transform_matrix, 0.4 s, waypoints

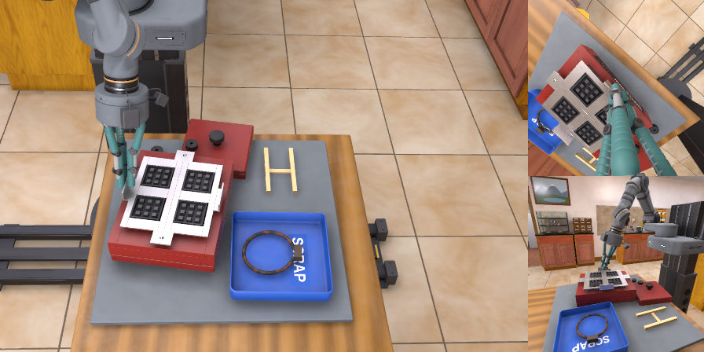R 499 41 967, 32 -4 -95, -15 -99 -1, 9. Base. Camera 1354 246 1895, -68 6 -73, 4 100 5
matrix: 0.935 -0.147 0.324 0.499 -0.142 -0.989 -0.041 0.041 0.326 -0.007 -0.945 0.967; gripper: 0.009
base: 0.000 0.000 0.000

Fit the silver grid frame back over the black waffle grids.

matrix: 0.934 -0.147 0.325 0.498 -0.143 -0.989 -0.036 0.041 0.327 -0.013 -0.945 0.957; gripper: 0.000
